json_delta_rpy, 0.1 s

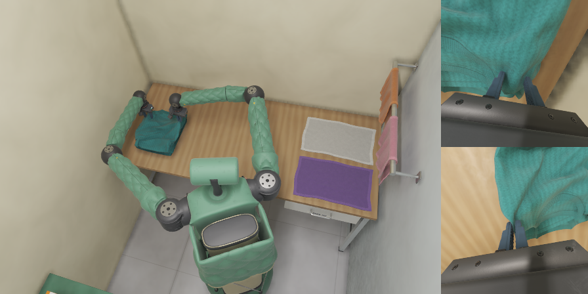R 846 89 962, 5 7 -100, 54 84 9, 6. L 1009 299 896, 0 0 -100, 53 85 0, 41. Base. Camera -567 40 2698, 54 -7 -84, -28 -96 -10

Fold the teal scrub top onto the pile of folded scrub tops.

{"left": {"position": {"x": 0.6, "y": -0.2, "z": -0.2}, "rotation": {"roll": 0.4, "pitch": 0.3, "yaw": 0.0}, "grip": 0.28}}
